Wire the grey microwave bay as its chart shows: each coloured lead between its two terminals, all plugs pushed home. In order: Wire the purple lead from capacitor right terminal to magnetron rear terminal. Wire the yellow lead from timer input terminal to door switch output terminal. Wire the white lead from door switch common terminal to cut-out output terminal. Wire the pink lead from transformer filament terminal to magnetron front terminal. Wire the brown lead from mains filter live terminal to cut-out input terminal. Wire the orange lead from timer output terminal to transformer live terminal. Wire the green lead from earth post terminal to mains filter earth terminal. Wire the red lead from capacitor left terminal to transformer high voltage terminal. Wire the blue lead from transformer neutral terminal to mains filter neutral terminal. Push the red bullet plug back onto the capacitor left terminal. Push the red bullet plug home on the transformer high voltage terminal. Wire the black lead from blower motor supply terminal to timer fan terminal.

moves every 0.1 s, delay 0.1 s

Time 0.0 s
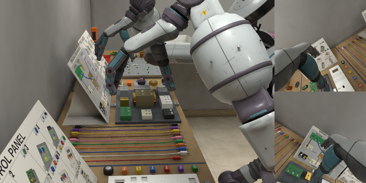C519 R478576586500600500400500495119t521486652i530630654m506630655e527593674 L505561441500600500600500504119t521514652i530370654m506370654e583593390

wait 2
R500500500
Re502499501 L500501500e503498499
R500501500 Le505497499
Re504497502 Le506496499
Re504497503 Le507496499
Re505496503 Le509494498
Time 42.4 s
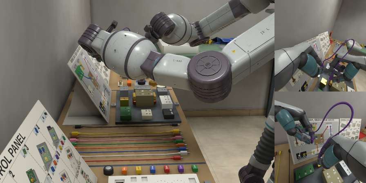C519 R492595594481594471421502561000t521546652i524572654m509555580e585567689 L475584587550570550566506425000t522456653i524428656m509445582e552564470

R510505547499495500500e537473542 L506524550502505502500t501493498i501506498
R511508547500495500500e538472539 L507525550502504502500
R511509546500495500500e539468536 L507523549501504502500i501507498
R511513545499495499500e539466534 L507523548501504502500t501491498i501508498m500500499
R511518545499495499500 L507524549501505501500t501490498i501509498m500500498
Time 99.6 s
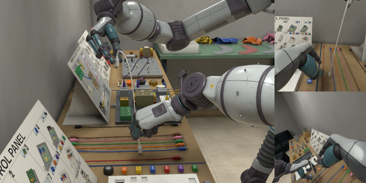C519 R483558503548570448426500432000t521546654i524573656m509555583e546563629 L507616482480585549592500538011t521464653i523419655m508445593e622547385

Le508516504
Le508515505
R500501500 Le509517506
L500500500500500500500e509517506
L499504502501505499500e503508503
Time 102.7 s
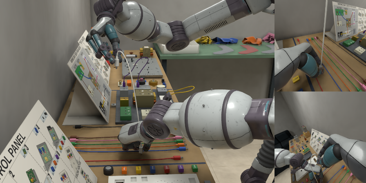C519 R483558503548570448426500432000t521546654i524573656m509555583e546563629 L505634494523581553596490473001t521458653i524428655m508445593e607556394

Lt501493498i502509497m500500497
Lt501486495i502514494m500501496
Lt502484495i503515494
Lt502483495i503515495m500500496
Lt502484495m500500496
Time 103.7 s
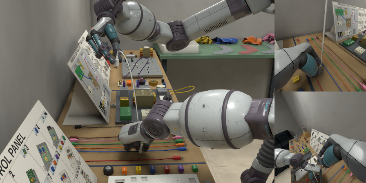C519 R483558503548570448426500432000t521546654i524573656m509555583e546563629 L505634494523581553596490473000t521456653i524430655m508446584e607556394

R516502505 L502458503500495501500t503485495m500500497
R524505508 L505450507499491502500m500499497
R528512517t502508498 L510452517499488502500
R528516526t502507498i501493498 L514459528499486502500
R522523536500500499500t502508498i501492498 L518471539500485502500
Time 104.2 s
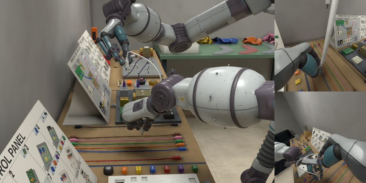C519 R492560506548571448426500432000t521546654i524573656m509555583e551567636 L507614497515582555599492486000t521456653i524430655m509445579e610548389

R516528542t502509497i502491497m500500499 L521482547500485502500
R511531546t502510497i502489497m500500498 L522492549499486501500e492532519
R508531547t502511497m500501497 L521497547499487501500e488536524
R507531546500499499500 L520499544499489502500e488537528
R507533546m500500498 L520503542499490501500e488539531
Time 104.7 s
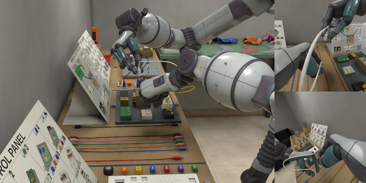C519 R501576531548570448426500433000t521546654i524573656m509556580e570575658 L518604522496583555599496514000t521456653i524430655m509445579e607565399

R506530546500500499500t502512496i502487496 L518501540499491501500e486538534
R506532547t501510497i501489497m500500499 L518502540498491501500e485538538
R507533547t501507498i501493498 L520504544498490501500e484542547
R507530546500499499500m500500502 L522502549498488501500e483545557
R507534545 L524506551498487501500e484546565
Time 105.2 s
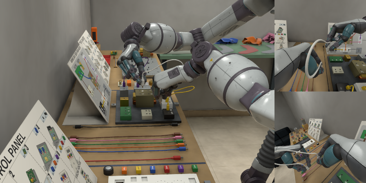C519 R505593556548570447426501433000t521546654i524574656m509556579e586577673 L527604543483584552595499532000t521456653i524430655m509445579e600585421

R507535544m500499503 L524509552498487501500e487544570
R507540537501500499500i501491497 L521521544497488501500e496538562
R506545527i501492497 L516536533497489500500e507531548
R504545515t501508498i501491497 L510542519498493500500e513521527
R502538505t501509497i501490497m500501499 L505539508499497500500e513512509
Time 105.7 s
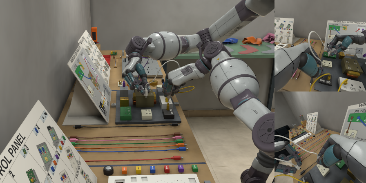C519 R508615575550569448426502432000t521546654i524573656m509555582e598580679 L536615565471585545585501552000t521456653i524430655m509445579e600603447

R500524500t501510497i501489497m500501498 L501526501e509504500
R500510499t501508498i501491498m500501497 L500512499
R500501500t501507498i501492498m500500499
Rm500499501
Ri501493498m500499502
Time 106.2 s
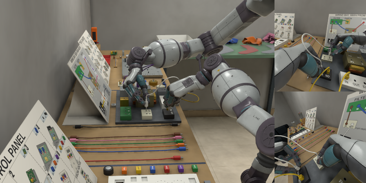C519 R509623576550569448426502432000t521546654i524573656m509556580e598582677 L537623565470585544584502554000t521456653i524430655m509445579e603604447

hold
Rm500500502 L500500500
R500499500
hold
hold
hold
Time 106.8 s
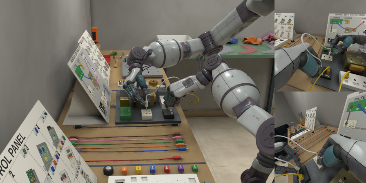C519 R509623576550570448426503432000t521546654i524573656m509555583e598582677 L537623565470585544584502554000t521456653i524430655m509445579e603604447

R499501500502500501500t501508498i501491498 L499501500502500498500
R499502501504500502500t501509497i501490497m500500498 L498501501504500497500
Ri502490497m500501497 L498502501505500496500
L498502500504500496500
R500502500t501510497m500500498 L499502500503500498500
